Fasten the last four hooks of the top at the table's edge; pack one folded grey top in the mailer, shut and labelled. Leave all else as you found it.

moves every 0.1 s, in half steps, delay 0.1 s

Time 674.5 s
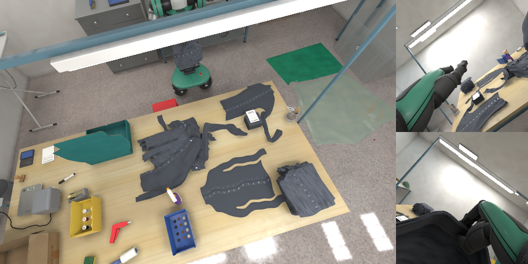C564 R455758572535562430528422444007t515526624i521548625m504548623r488547622l473549609e370800645 L532776605506571430494571571000t564405579i523420605m505416611r487421606l468432591e562760735

B499495501
hold
B500496500
B500492500
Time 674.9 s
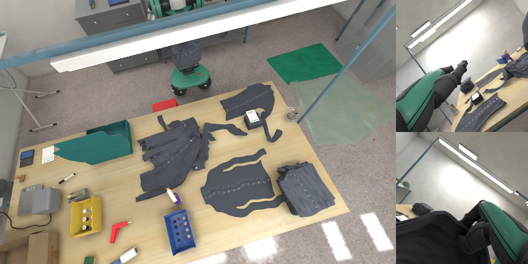C564 R453758572535562430528422445007t515526624i521548625m504548623r488547622l473549609e368800645 L530776605506571430494571570000t564405579i523420605m505416611r487421606l468432591e559760735

B500487500
B500483500
B500478499
B500473499
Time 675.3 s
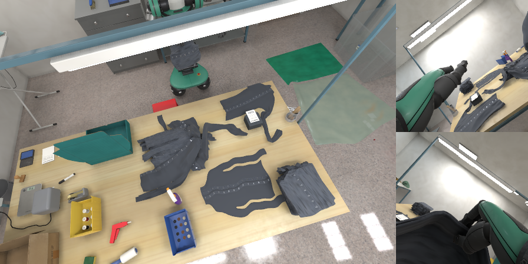C564 R449758571535562430528422444007t515526624i521548625m504548623r488547622l473549609e364800644 L526777604506571430494571570000t564405579i523420605m505416611r487421606l468432591e555760734

B501469500
B501465500
B501461500
B500456500
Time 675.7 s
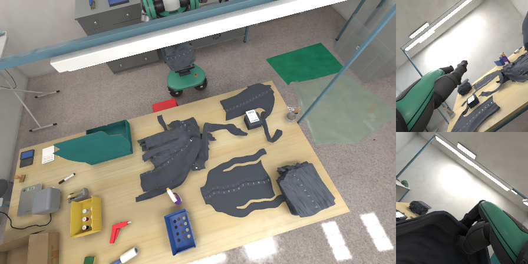C564 R438758567535562430528422444007t515526624i521548625m504548623r488547622l473549609e352800641 L515777601506571430494571570000t564405579i523420605m505416611r487421606l468432591e544760730

B500453500
B500449500
B501446499
B501442500
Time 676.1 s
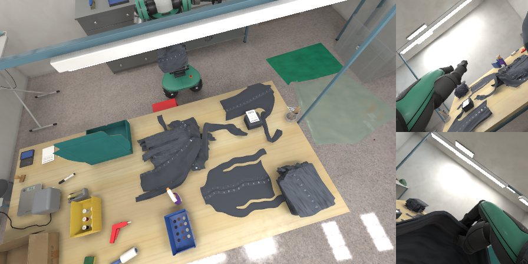C564 R420758563535562430528422444007t515526624i521548625m504548623r488547622l473549609e334800636 L497777596506571430494571570000t564405579i523420605m505416611r487421606l468432591e526760725

B501440500
B500437500
B500435499
B501433499
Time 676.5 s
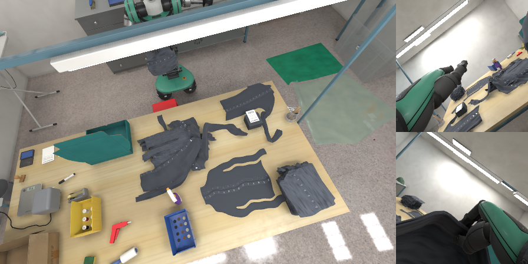C564 R397758556535562430528422444007t515526624i521548625m504548623r488547622l473549609e311800630 L474777589506571430494571571000t564405579i523420605m505416611r487421606l468432591e503760719

B501431500
B501429500
B501428500
B501427499
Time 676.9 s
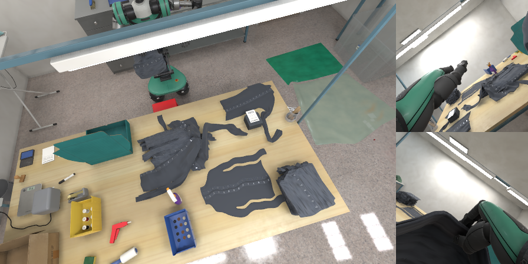C564 R373758550535562430528422444007t515526624i521548625m504548623r488547622l473549609e285800623 L451777583506571430494571570000t564405579i523420605m505416611r487421606l468432591e477760712

B501426499
B500425499
B501425500
B501426500
